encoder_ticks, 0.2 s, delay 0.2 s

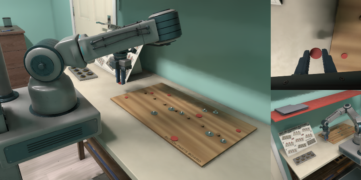R joints 30 74 81 124 -82 74 78, 429 182 61, 0 -1 -100, 22 -98 1, 25. Torso joints 511. Base. Camera -82 -683 484, 52 74 -43, 83 -56 2
2395,2895,2966,3457,1115,2894,2939,25,511,0,0,2048

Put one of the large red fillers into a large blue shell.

2210,2916,2963,3352,1120,2914,2955,23,511,0,0,2048
